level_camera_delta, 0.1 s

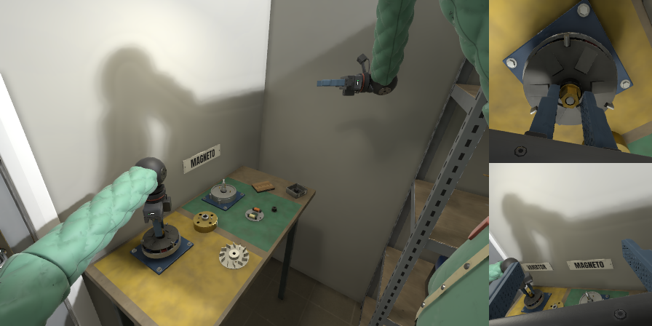R 294 106 902, -99 7 15, 16 14 98, 110. L -254 534 577, 0 100 0, -17 0 99, 25. Base. Camera 624, 2 44 90, 100 -4 0

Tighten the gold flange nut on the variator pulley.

R500500500 L501500500500442500500 B500500500
